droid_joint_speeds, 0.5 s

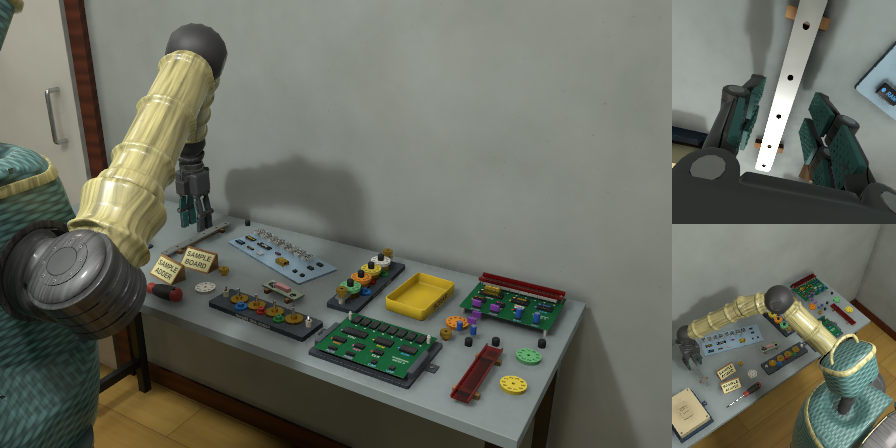R joints 125 -11 34 78 -28 -52 53, 785 186 60, 0 0 -100, -9 -100 0, 48. Torso joints 547. Base. Camera -483 -908 715, 82 43 -38, 46 -89 0

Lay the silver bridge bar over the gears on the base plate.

[-0.01, -0.01, -0.01, -0.01, 0.00, 0.01, 0.00, 0.57, 0.000, 0.000, 0.000, 0.000]
